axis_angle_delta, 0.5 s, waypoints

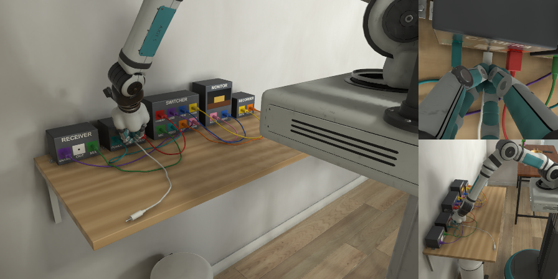R 690 190 974, 51 -25 -82, -64 -75 -17, 6, tips 0 -10 149, 7 -1 150, 13 8 152, -1 8 150, -9 -1 150. Base. Camera -161 588 1336, 71 -59 -38, -63 -77 1

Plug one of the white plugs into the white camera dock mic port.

position: 0.6 0.1 -0.1; gripper: 0.0; thumb: 0.0 0.7 -0.4; index: -0.5 0.7 -0.4; middle: -0.8 -1.1 -0.6; ring: -0.2 -1.0 -0.4; little: 0.7 0.2 -0.3
base: 0.0 0.0 0.0
